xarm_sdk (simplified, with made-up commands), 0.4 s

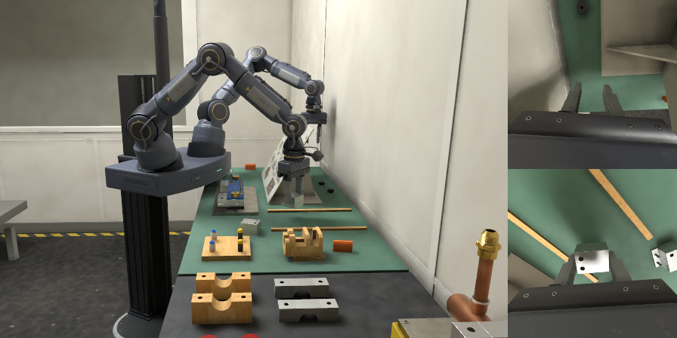R 567 -113 71, 1 0 -100, -19 -98 0, 50. L 433 416 162, 0 0 -100, -93 -38 0, 35. Base. Camera 1017 -1212 449, -46 86 -24, 88 47 0
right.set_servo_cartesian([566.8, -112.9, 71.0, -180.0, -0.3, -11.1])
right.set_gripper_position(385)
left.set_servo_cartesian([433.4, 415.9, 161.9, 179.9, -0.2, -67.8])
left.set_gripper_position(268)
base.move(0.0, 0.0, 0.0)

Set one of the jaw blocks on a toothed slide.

right.set_servo_cartesian([494.5, -105.8, 100.7, -180.2, 0.2, 24.6])
right.set_gripper_position(308)
left.set_servo_cartesian([433.6, 416.2, 161.7, 179.9, -0.1, -67.8])
base.move(0.0, 0.1, 0.0)
